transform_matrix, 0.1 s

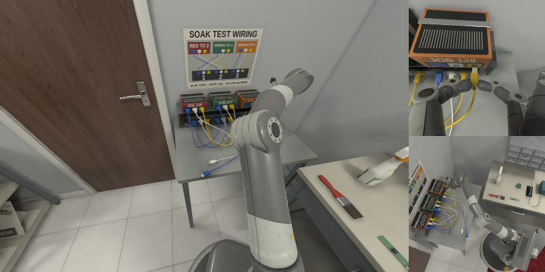R 850 65 139, 59 25 -77, 42 -91 3, 9, tips 0 -22 158, 30 126 156, 0 10 161, -30 125 156. Base. Head 17 41. Camera 37 207 559, 71 20 -67, 28 -96 1
matrix: 0.692 0.422 0.586 0.850 0.345 -0.906 0.245 0.065 0.634 0.032 -0.772 0.139; gripper: 0.009; thumb: 0.000 -0.022 0.158; index: 0.030 0.126 0.156; middle: 0.000 0.010 0.161; ring: -0.030 0.125 0.156
base: 0.000 0.000 0.000
head: 0.289 0.721

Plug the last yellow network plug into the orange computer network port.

matrix: 0.691 0.422 0.587 0.856 0.345 -0.906 0.245 0.069 0.635 0.033 -0.772 0.139; gripper: 0.000; thumb: 0.000 -0.002 0.147; index: 0.030 0.127 0.156; middle: 0.000 -0.020 0.138; ring: -0.030 0.127 0.156
